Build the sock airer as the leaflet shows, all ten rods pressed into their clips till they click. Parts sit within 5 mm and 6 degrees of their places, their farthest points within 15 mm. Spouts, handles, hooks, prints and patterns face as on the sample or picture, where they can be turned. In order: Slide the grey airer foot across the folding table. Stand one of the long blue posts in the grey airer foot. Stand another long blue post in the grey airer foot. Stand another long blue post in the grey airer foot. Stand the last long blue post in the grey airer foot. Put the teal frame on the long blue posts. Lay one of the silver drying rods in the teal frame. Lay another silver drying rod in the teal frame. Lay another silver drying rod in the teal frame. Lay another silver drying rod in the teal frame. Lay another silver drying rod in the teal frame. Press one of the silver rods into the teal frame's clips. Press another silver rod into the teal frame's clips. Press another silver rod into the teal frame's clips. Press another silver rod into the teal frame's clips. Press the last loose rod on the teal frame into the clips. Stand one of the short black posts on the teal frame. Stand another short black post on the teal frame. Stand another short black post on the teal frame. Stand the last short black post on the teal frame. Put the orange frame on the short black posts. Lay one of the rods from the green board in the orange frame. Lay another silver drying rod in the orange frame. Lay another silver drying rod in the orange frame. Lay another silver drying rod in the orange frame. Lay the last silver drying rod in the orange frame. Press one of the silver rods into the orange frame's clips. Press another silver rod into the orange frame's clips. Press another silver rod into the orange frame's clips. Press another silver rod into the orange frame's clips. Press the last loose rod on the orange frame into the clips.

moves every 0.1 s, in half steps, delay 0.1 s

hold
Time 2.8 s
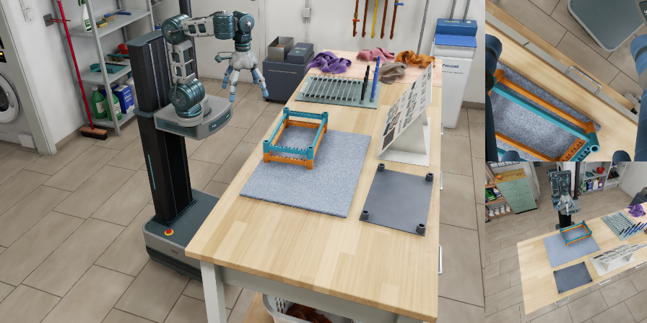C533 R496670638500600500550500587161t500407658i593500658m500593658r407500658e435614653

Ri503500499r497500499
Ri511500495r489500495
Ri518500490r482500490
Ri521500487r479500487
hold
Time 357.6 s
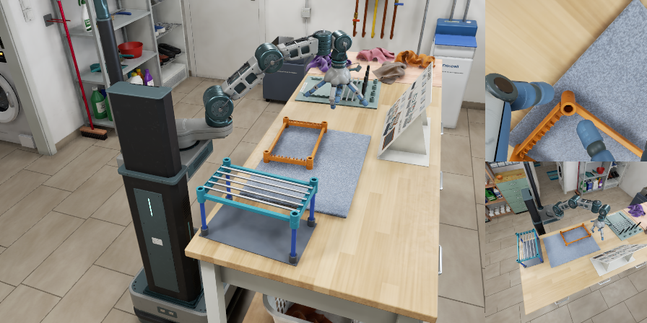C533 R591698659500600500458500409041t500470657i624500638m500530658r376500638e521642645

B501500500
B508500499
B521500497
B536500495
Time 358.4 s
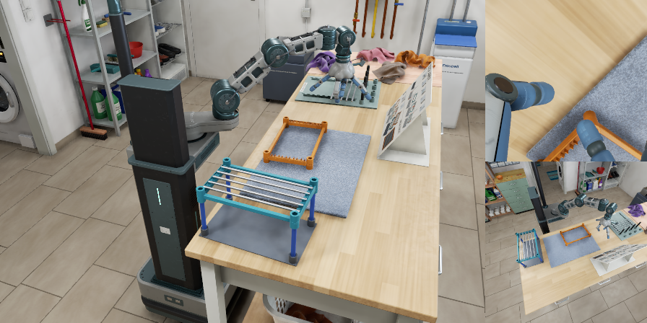C533 R600698677500600500457500410041t500470657i624500638m500530658r376500638e531642667

B548500494
B538500497
B524500497
hold
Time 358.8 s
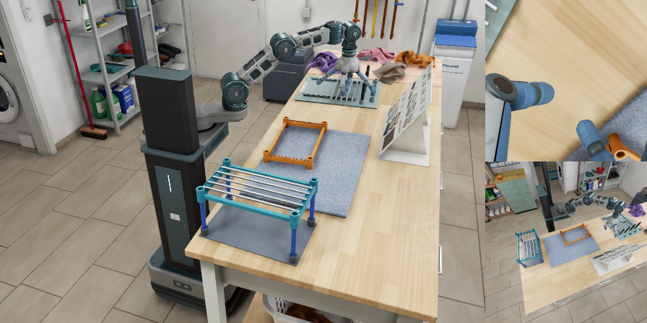C533 R608698693500600500455500411041t500470657i624500638m500530658r376500638e538642681

hold
hold
hold
hold
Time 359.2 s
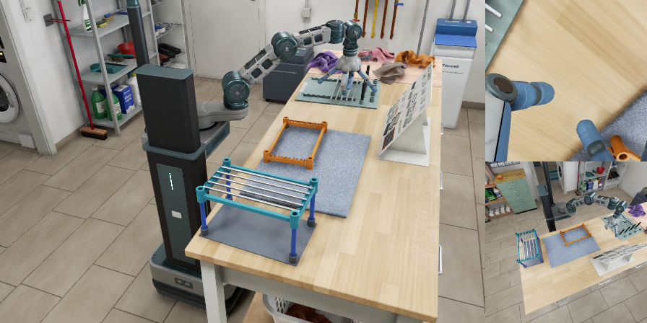C533 R608698692500600500454500411041t500470657i624500638m500530658r376500638e538642681

hold
hold
hold
R502500504501484498500
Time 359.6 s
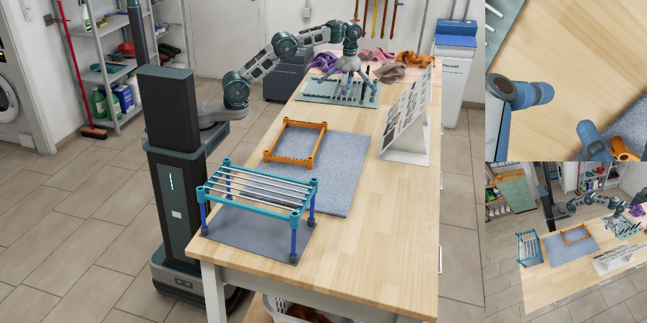C533 R608698692500600500455500411041t500470657i624500638m500530658r376500638e538642681

R505500507500468496500
R507500511500460496500e498498508
R506500513500460496500e498498512
R506500513500462496500e497498510
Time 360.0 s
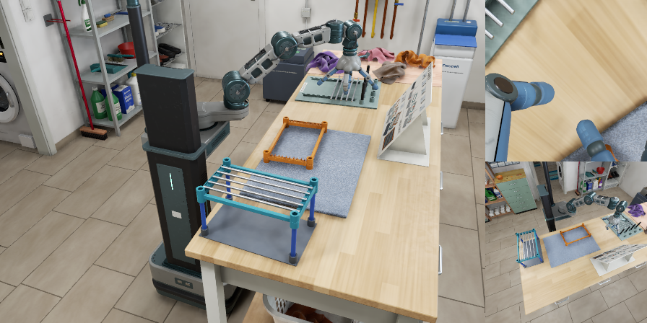C533 R610698694503600501475501403041t500470657i624500638m500530658r376500638e537642682

R506498510499462495500e500498504
R506500510499462495500e498498503
R506500510498462496500e498500508
R507500511498462496500e499500511
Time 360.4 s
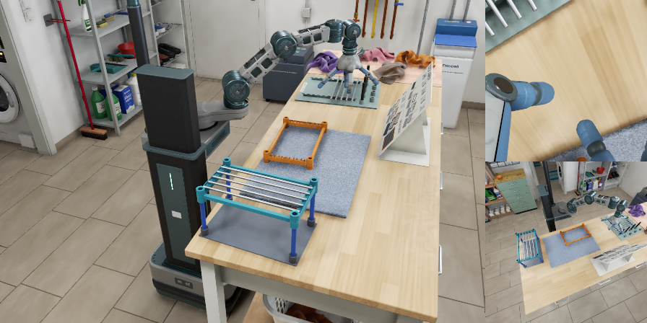C533 R611698696506600501504501400041t500470657i624500638m500530658r376500638e537642683

R507500511499460495500e497498510
R506500510499460495500e496498507
R506498510499462495500e497498505
R507500511497462494500e499496502
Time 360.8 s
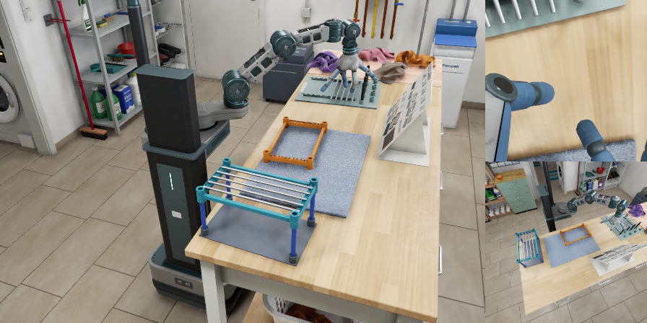C533 R613698699509600502532499405041t500470657i624500638m500530658r376500638e536641685

R507500511496462495500e498500503
R507500508496462495500e500500504
R507500511497462494500e497498505
R506500513497462494500e497498505
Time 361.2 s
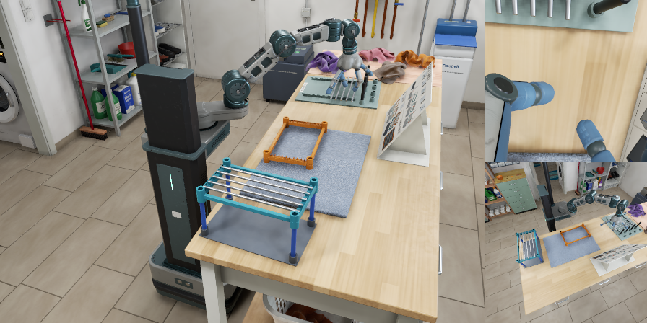C533 R615698701512599502557495418041t500470657i624500638m500530658r376500638e536641686

R506500510496462495500e498500503
R506498510496462495500e500498504
R507500508496462495500e498498503
R507500511494462494500e498500503
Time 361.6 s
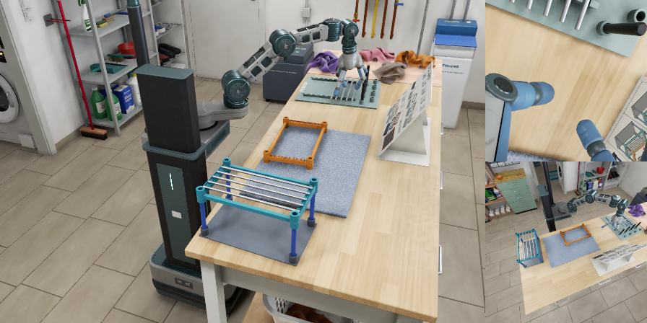C533 R616698703515599503578490438041t500470657i624500638m500530658r376500638e536641686

R507500511495462493500e499498502
R507500511495462493500
R506500510494462494500
R505498512494462494500
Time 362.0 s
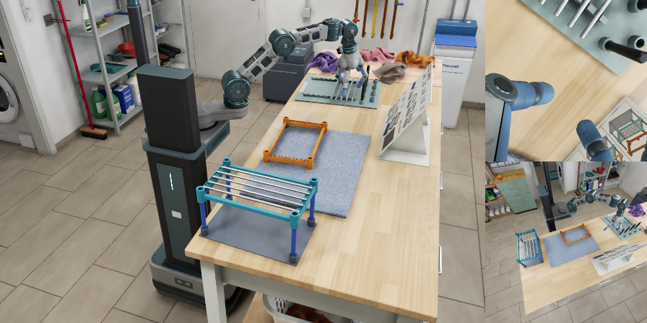C533 R618698705519598504591484462041t500470657i624500638m500530658r376500638e536641687

R506500510494462494500
R506500510494462494500
R507500511494462494500
R507500511492462493500
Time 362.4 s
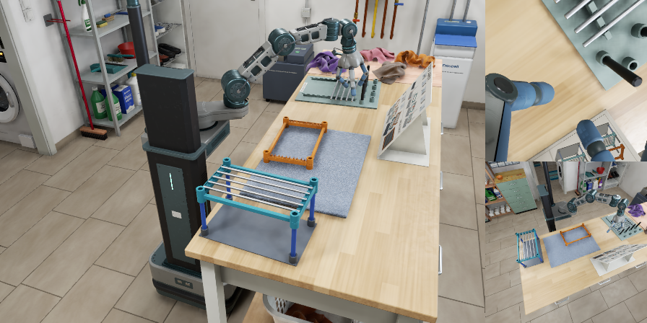C533 R619698707521598505597479490041t500470657i624500638m500530658r376500638e535641688

R507500511492462493500
R506500513492462493500
R507500511492464493500
R506500510492464493500
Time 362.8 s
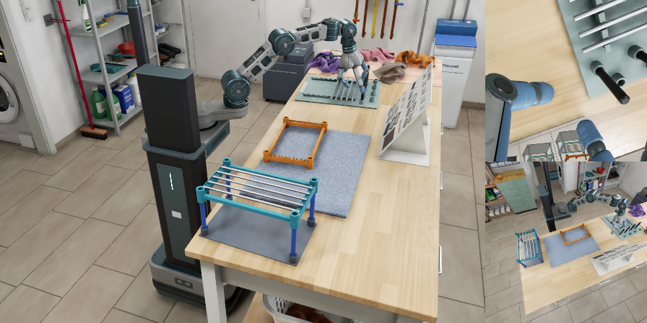C533 R621698710524597506595475519041t500470657i624500638m500530658r376500638e535641689

R506498510492462493500
R507498511491462492500
R507500511491462492500
R506500510491464492500
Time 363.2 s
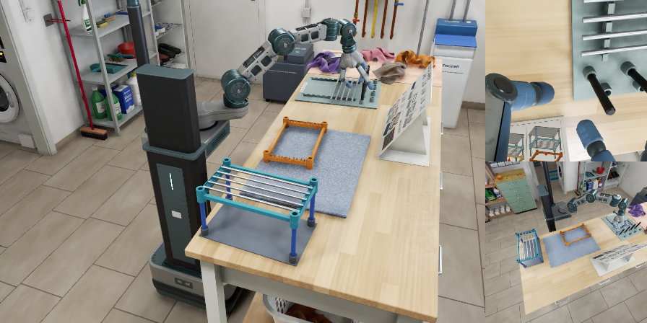C533 R623698712527596506585473546041t500470657i624500638m500530658r376500638e535641690

R507500508491464492500
R506500510491464492500
R507500511490462494500
R507500511491464492500
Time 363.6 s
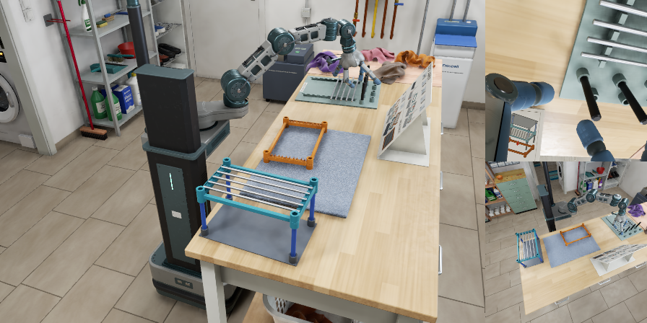C533 R624698714530595507568473569041t500470657i624500638m500530658r376500638e535641690

R508500509491464492500
R506500510489464491500
R506500510489464491500
R506500513488464493500
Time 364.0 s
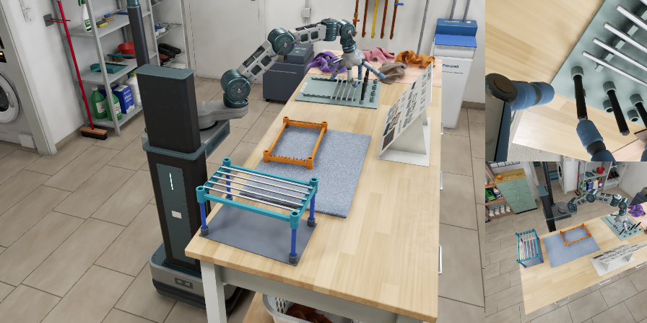C533 R626698716533594509545476586041t500470657i624500638m500530658r376500638e535641691

R507498511488464493500
R507500511489464491500
R506500510489464491500
R506500510487464490500
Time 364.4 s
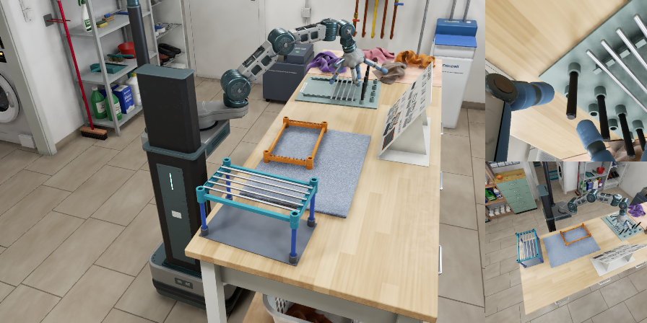C533 R627698718536593510519483597041t500470657i624500638m500530658r376500638e535641692

R507500511487464490500
R507500511486464492500
R506500510486464492500
R506500510487464490500
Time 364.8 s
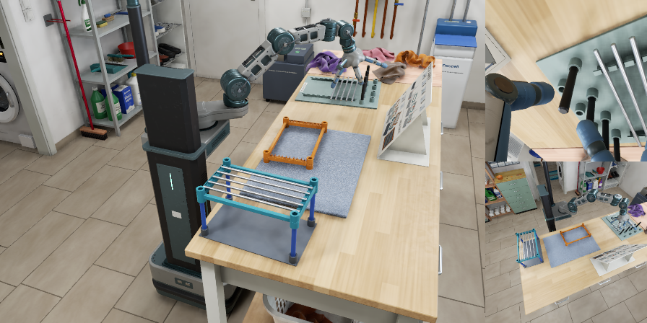C533 R629698721539592510492492599041t500470657i624500638m500530658r376500638e535642693

R506500510489468491500
R504500505493480496500
hold
hold
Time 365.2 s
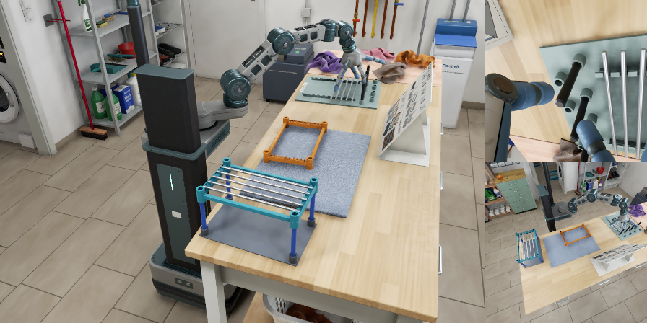C533 R630698722540591512473500596041t500470657i624500638m500530658r376500638e535642693

hold
R508514502t500505500m500495500
R516530504
R519538506t500505500m500495500
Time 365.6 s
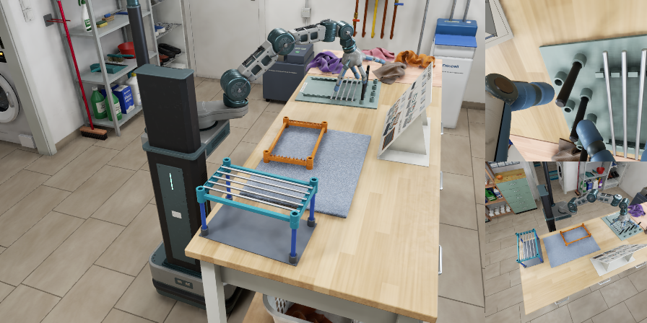C533 R631700722540591512473500596036t500473657i624500638m500527658r376500638e537644694

R518538505t500505500m500495500
R512534502t500505500m500495500
R509528500t500505500m500495500
R504514500t500505500m500495500
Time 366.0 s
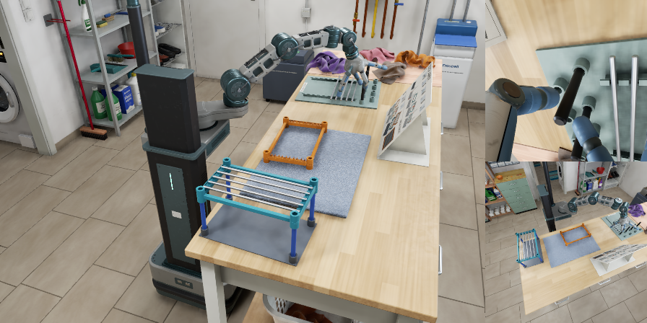C533 R634707723540591512473500596024t500479657i624500638m500521658r376500638e539648695

Rt500505500m500495500
Rt500505500m500495500
R500500500t500505500m500495500
Rt500505500m500495500
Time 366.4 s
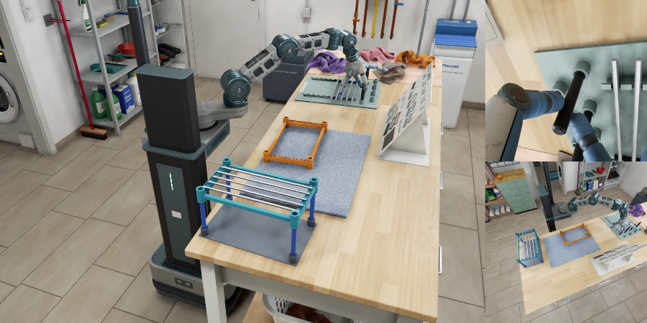C533 R635708723540591512473500596012t500485658i624500638m500516658r376500638e540649695

Rt500505497m500491495r501500501
Rt500515490i498500502m500475484r505500505
Rt500524482i496500504m500462470r507500506
Rt500526481i494500505m500461468r507500506
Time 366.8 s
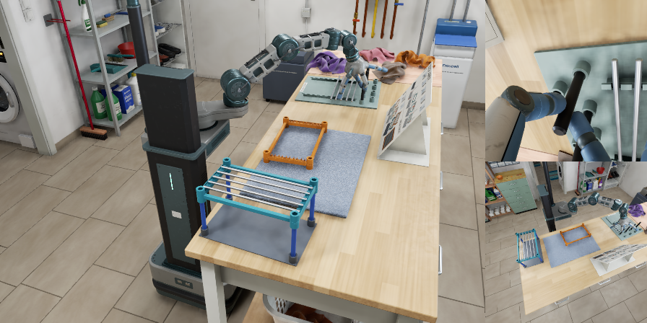C533 R635709723540591512473500596008t500487657i623500639m500514657r378500640e540649695

R500490500t500526482i493500505r507500505
R500472500t500525483i493500505r507500505
R498456496501502498500i493500505r507500505
R492450491500504500500i493500505r507500505
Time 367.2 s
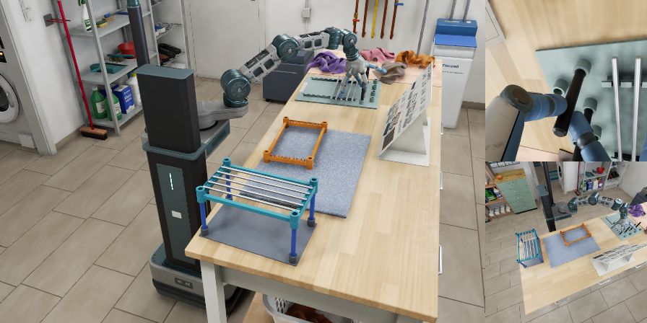C533 R635705723540591512473499596007t500488656i615500645m500513657r387500647e539648695

R484454472500506500500i493500504m500461468r507500505
R473462450502510501500i493500504r507500504e470448460
R464470422502514501500
R459474403502518501500
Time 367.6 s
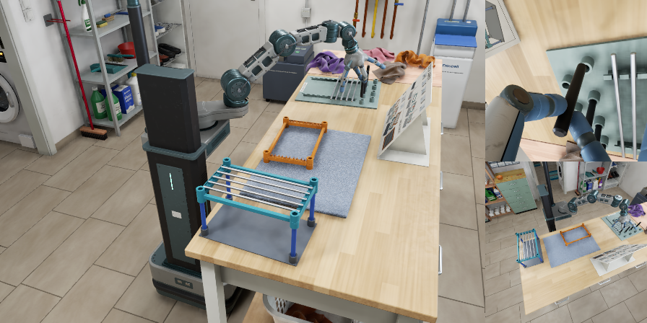C533 R631696716541590510479499598007t500488656i607500650m500513657r395500653e533638688

R454478398502518501500i497500502r504500502
R453480397502518501500i497500502r505500502
R454480391501518503500
R455480394501518503500i497500502r504500502
